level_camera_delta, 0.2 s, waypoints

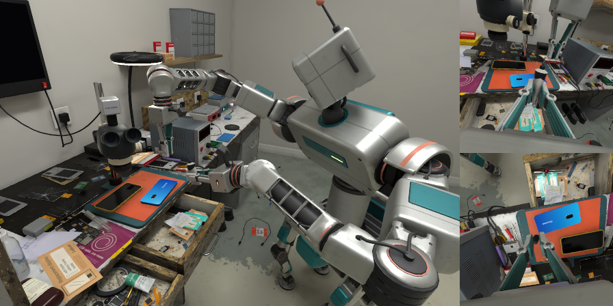R -222 409 866, 2 100 -2, -33 -1 -94, 15. L -105 423 716, -76 34 56, 59 0 80, 15. Camera 654, 1 43 90, 100 -3 0

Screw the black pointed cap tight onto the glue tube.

R519477481495427499497 L500500500500500500498
